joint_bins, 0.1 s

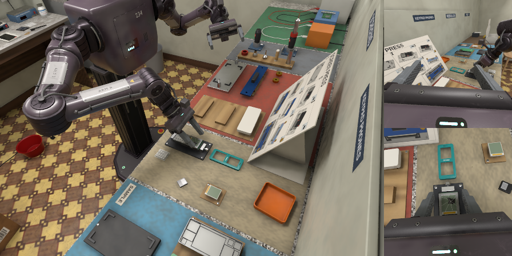R joints 80 52 -93 125 -62 -46 -36, 498 -136 62, 63 7 -77, 11 -99 0, 56. L joints -26 41 39 138 -50 18 -129, 427 195 267, 63 -78 -7, -77 -61 -18, 110. Torso joints 659. Base. Camera 844 -577 712, -43 53 -73, 81 58 -6

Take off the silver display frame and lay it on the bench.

126 128 126 127 133 126 124 130 128 128 128 128 128 128 128 255 128 128 128 128
